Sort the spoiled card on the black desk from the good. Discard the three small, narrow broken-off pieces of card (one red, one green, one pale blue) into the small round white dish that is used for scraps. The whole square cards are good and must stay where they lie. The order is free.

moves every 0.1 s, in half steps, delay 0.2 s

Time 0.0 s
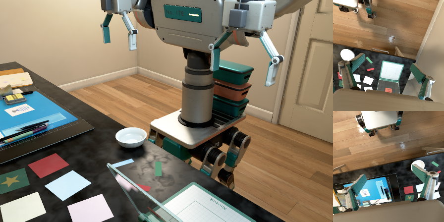C526 R459559496500600500570500428144e418492569 L547558412500600500570500428144e619480455

hold
R500510500 L499510498e492498502
R499530498502500499500e488526491 L499530498502500499500e484504504
R496550497503500496500e478546485 L497550499503500496500e477516503
R496560497e472558481 L496560497e480530504
R497552499e471554484 L499552498e489534508
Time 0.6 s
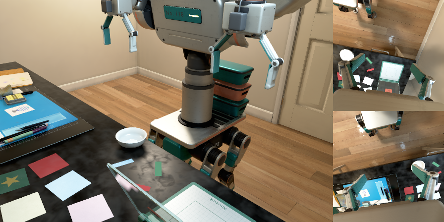C526 R459563496501600501570500428144e416496568 L547562412501600501570500428144e617481455

R501530502499500503500e481536490 L503528501499500503500e499524514
R504506503497500504500 L505506504497500504500e505508518
R505496502 L502496504
hold
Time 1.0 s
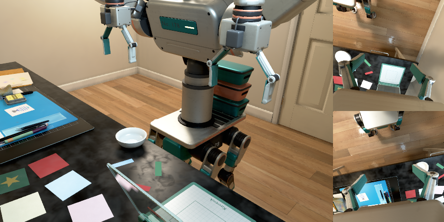C526 R459569496501600501569500428144e413503566 L547568412500600501569500428144e616486457

hold
hold
hold
L478518498500492500460e492516477
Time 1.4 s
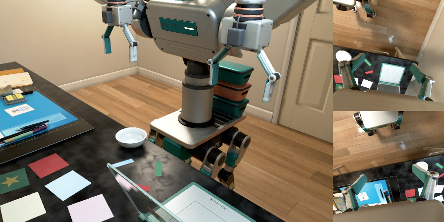C526 R459569496500600500569500428144e413503566 L547568412500600500570500428144e616485457

L454540495500484500460e479530452
L424566493500472500460e450536434
L405578492500462500460e432538428
L394582493498456501460e417540427
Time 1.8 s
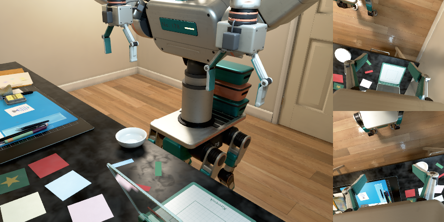C526 R459569496500600500569500428144e413503566 L543572411500600500573500432119e614487454

L387584493499452503460e409542429
L386588491499452503460e406550430
L386590491499452503463e405558433
L389592492499452503500e408566438
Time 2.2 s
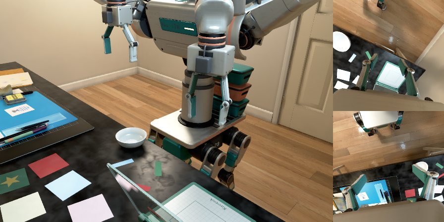C526 R459569496500600500569500428144e413503566 L523587410501600500589499455057e597494440

L391594491499452503500e412576443
L398600492499452503500e414586446
L408604493497452504500e422594453
L429598495497460504500e445588461
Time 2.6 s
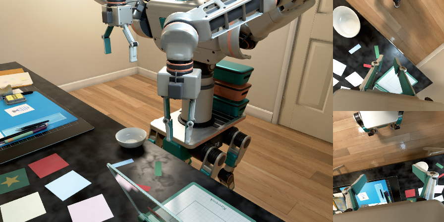C526 R459569496500600500569500428144e413503566 L506602409502600501598499480036e580506430

L455582497497470504500
R501498502 L477552499
L491528500499492503500
L496510500
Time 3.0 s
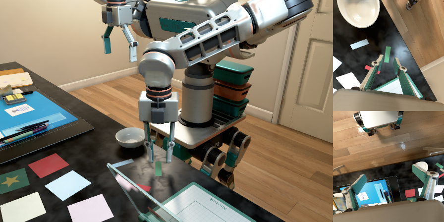C526 R459569496500600500569500428144e413503566 L497615408501600500600499498036e573516425

hold
hold
L500500500
L501504502500498500500
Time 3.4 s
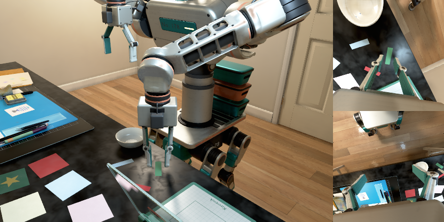C526 R459569496500600500569500428144e413503566 L496617408500600500600500500036e571518425

L501510502500496500500
L502512504500494500500
L502514504
L502514504499496503500
L501514502
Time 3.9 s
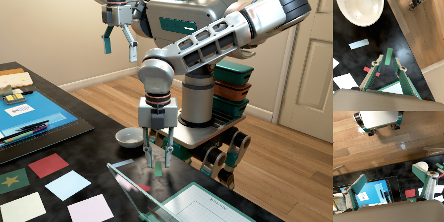C526 R459569496500600500569500428144e413503566 L496618408500600500600500502036e571518425

L501516502
L500516500500500500500
L500516500
L500516500
